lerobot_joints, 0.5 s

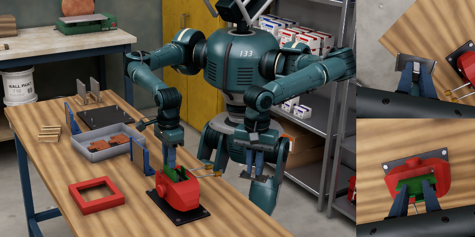R joints 94 5 -96 62 -83 87 -92, 540 4 159, -1 0 -100, -52 -86 0, 25. L joints 117 40 -123 79 -67 80 -144, 540 281 211, 0 0 -100, 9 -100 0, 13. Torso joints 437. Base. Camera 1665 719 865, -79 -48 -39, -52 86 0
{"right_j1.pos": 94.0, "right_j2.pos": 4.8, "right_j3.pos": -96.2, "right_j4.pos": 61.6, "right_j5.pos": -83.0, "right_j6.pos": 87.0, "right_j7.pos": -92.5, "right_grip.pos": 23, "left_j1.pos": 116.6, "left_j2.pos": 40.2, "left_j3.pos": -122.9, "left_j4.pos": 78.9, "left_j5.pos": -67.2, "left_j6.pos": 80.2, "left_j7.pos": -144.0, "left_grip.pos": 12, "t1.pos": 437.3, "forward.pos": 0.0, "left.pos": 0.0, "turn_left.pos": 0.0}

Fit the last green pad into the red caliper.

{"right_j1.pos": 93.3, "right_j2.pos": 4.8, "right_j3.pos": -96.5, "right_j4.pos": 61.5, "right_j5.pos": -83.4, "right_j6.pos": 86.4, "right_j7.pos": -92.6, "right_grip.pos": 0, "left_j1.pos": 116.7, "left_j2.pos": 40.2, "left_j3.pos": -122.9, "left_j4.pos": 78.9, "left_j5.pos": -67.2, "left_j6.pos": 80.2, "left_j7.pos": -144.0, "left_grip.pos": 0, "t1.pos": 437.4, "forward.pos": -0.1, "left.pos": 0.0, "turn_left.pos": 0.0}
